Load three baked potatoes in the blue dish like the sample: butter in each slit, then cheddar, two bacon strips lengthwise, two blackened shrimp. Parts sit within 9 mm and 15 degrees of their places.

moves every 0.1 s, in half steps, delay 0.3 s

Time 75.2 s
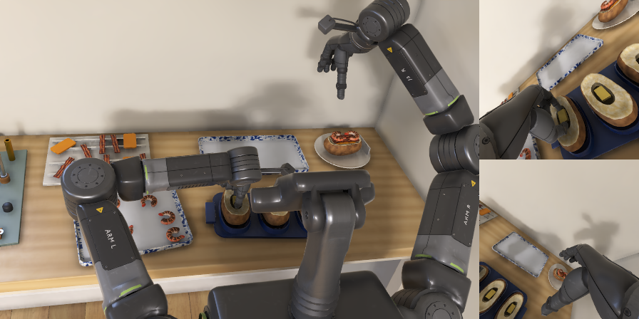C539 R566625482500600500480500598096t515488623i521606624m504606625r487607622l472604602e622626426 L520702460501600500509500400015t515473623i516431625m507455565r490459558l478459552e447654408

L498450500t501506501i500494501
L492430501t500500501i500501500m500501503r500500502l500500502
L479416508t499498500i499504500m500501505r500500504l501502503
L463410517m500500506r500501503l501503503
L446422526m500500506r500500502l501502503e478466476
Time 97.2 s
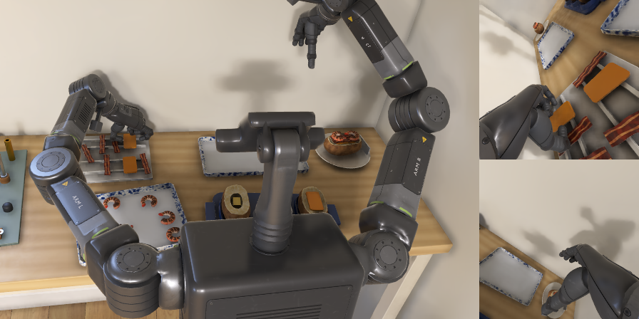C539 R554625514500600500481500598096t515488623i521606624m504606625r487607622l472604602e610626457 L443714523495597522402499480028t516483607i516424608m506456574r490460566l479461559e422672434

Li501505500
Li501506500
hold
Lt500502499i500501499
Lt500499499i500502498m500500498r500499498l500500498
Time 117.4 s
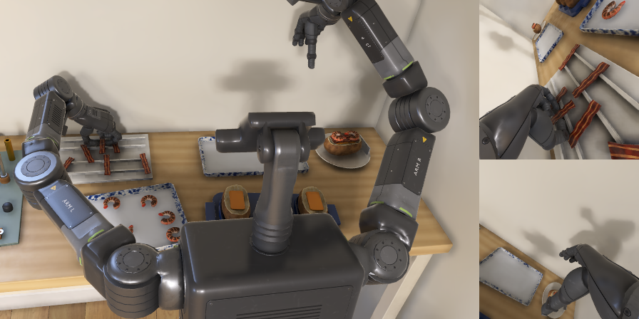C539 R554625514500600500481500598096t515488623i521606624m504606625r487607622l472604602e610626457 L424713516495597522402500480011t518471606i518435608m506457574r490460566l478461560e417671430

L500500498i501505500
Lt500498500i500504500
Lt500502500i499500500
Lt500499499i500502499m500500499r500500499l501500499
L502500498t500498498m500500497r500500497l501500497
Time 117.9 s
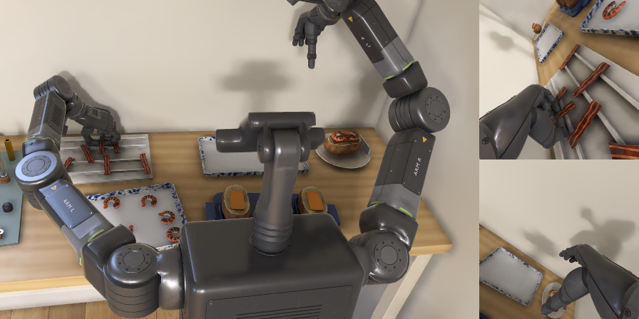C539 R554625514500600500481500598096t515488623i521606624m504606625r487607622l472604602e610626457 L424713516495597522402500480003t518467607i518441608m506457574r490460566l478461560e417670430

L502494498t501497499i501504499m500500497
L500484498m500500497r500500497l501500497
L500472498t500496498m500500497r500500497
L502462498t499497499i500503499m500500497r500500497l500500498
L504454498t499498499m500500497r500499498l500499498
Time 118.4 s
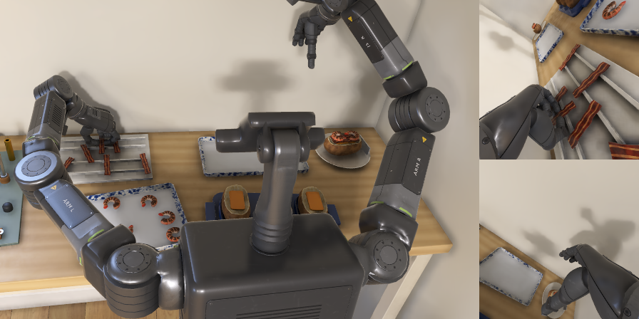C539 R554625514500600500481500598096t515488623i521606624m504606625r487607622l472604602e610626457 L424713516495597522402499480003t518467607i519442608m506456571r490460563l479461557e417670430

L502454496t500498499
L502466496l500499500
Lm500500501
L500496498
hold
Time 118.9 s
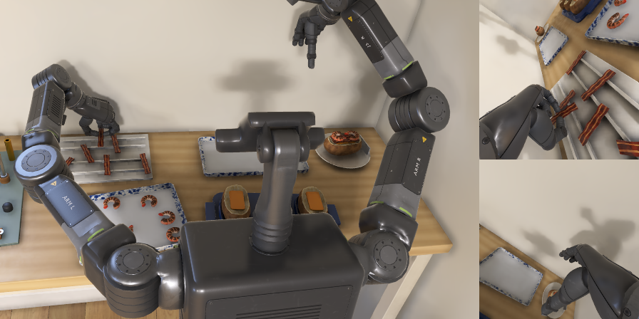C539 R554625514500600500481500598096t515488623i521606624m504606625r487607622l472604602e610626457 L424705516495597522402499480003t517467607i518442608m506456567r490459560l479460554e417667430

hold
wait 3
L504496496
hold
hold
hold
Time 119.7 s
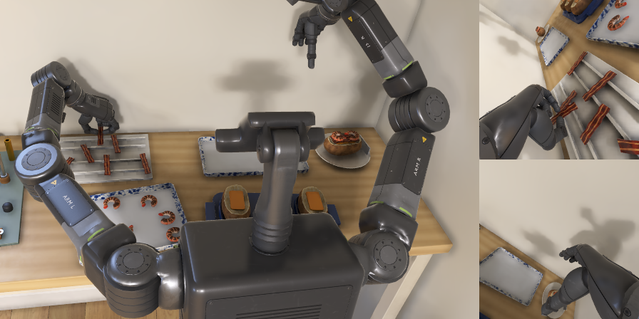C539 R554625514500600500481500598096t515488623i521606624m504606625r487607622l472604602e610626457 L424704516495597522402499480003t518467607i518442608m507456568r490459560l479459554e418666430

L519488491
L541476483500502500500
L570470473
L591472467e470496470
L607476460500502498500e474496472
L616478457500504498500e481496480
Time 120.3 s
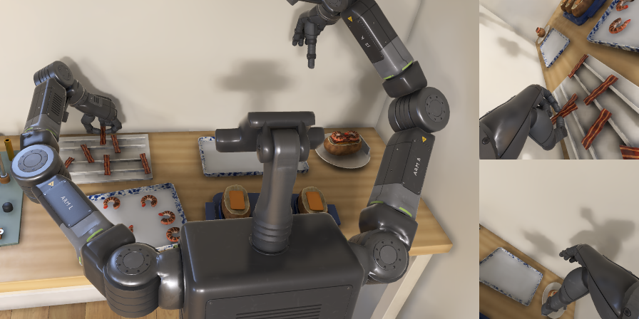C539 R554625514500600500481500598096t515488623i521606624m504606625r487607622l472604602e610626457 L427702515495597522402499481003t518467607i518442608m507456568r490459560l479459554e416666429

L620480457e491498489
L622486458e498496498
L622486458500502500500e506494506
L622488456500504498500e509492511
L622490456
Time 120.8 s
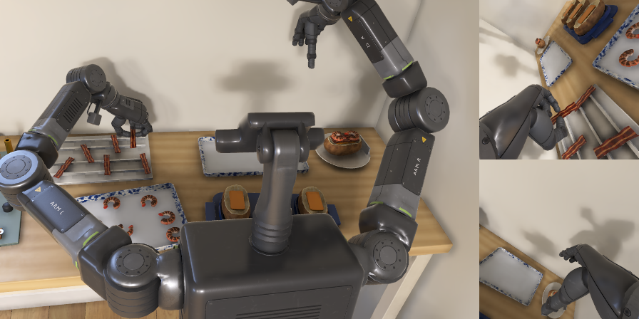C539 R554625514500600500481500598096t515488623i521606624m504606625r487607622l472604602e610627457 L451697507496597522402499483003t518467607i518442608m507456568r490459560l479459554e410665423

L622490456
L622490456500502500500
L622492456500504500500e534484533
L622494458e541480537
L622496458e547480540
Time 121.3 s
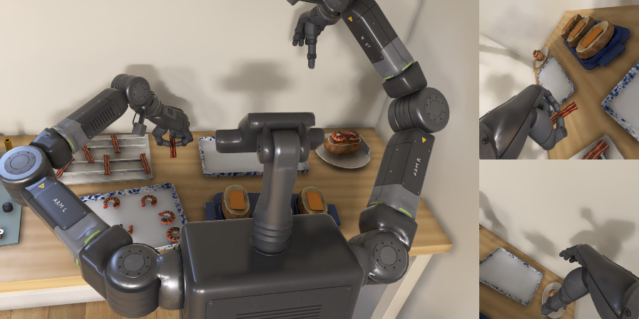C539 R554625514500600500481500598096t515488623i521606624m504606625r487607622l472604602e609627457 L479695497496597522401500484003t518467607i518442608m507456568r490459560l479459554e412663425

L620496457500502498500e553482542
L618498455500504498500e559480543
L620498455
L618498455
L620500455500502500500
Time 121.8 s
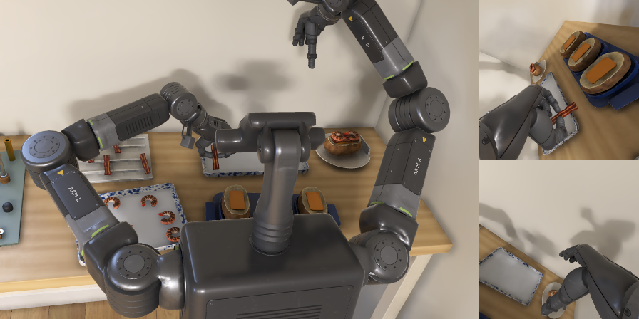C539 R554625514500600500481500598096t515488623i521606624m504606625r487607622l472604602e610627457 L511694487497597522401500487003t518467607i518442608m507456568r490459560l479459554e425658436

L618502457
L620504455500504498500e593482538
L618506457e596482532
L618508457e598482526
L616512457500502500500
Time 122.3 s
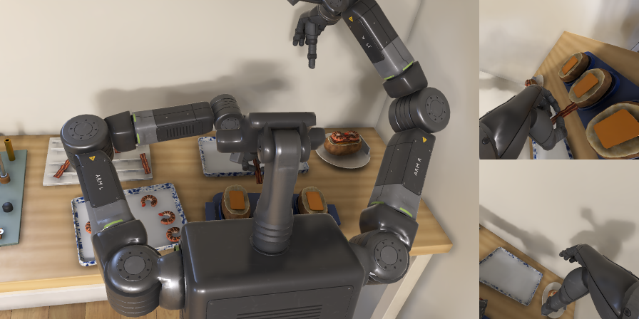C539 R554625514500600500481500598096t515488623i521606624m504606625r487607622l472604602e610626457 L539694477497597522401499489003t518467607i518442608m507456568r490459560l479459554e444653445

L603518460500504500500
L589524465
L564524475502502498500
L541524483
L519518491
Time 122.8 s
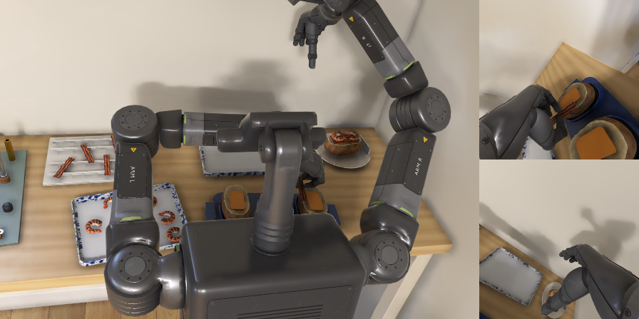C539 R554625514500600500481500598096t515488623i521606624m504606625r487607622l472604602e610626457 L566698468497598522400499491003t518467607i518442608m507456568r490459560l479459554e467651450

L506510494
hold
L498500498
hold
L498498498
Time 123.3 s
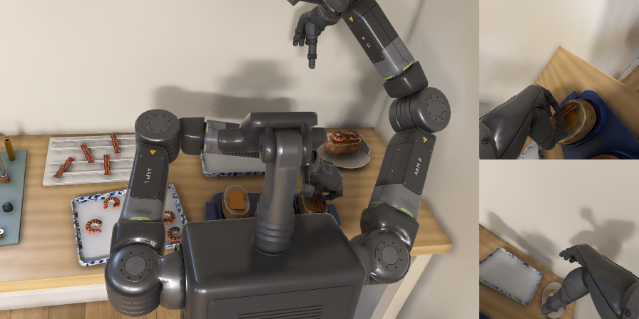C539 R554625514500600500481500598096t515488623i521606624m504606625r487607622l472604602e609626457 L573703465498597523400500491003t518467607i518442608m507456568r490459560l479459554e472653451

hold
hold
hold
L494498498
hold
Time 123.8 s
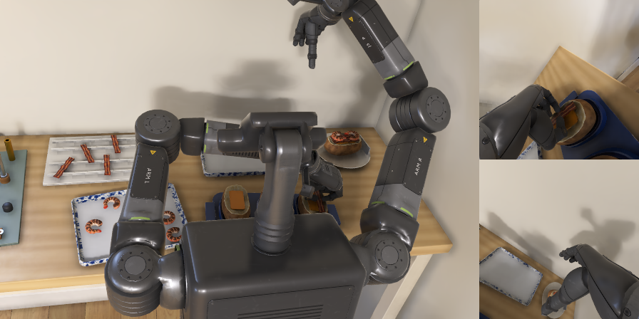C539 R554625514500600500481500598096t515488623i521606624m504606625r487607622l472604602e609626457 L573703465498597523400500492003t518467607i518442608m507456568r490459560l479459554e472653451

hold
hold
hold
Lt500499500i500502499
Lt501500500i500501500
